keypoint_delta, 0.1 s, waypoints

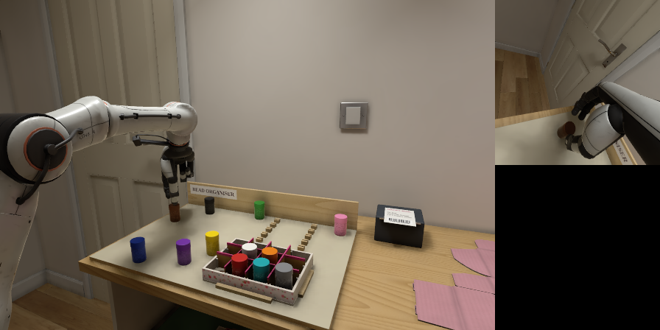R -252 309 941, 1 100 0, -33 0 94, 47, tips 22 32 177, 34 101 178, 9 101 178, -14 57 94, -30 55 84. Base. Camera 410, -1 22 98, 100 2 0

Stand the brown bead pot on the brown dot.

R501521499495501512502500490t500505500i500493500m500494500r500500500l500501500 B500500500
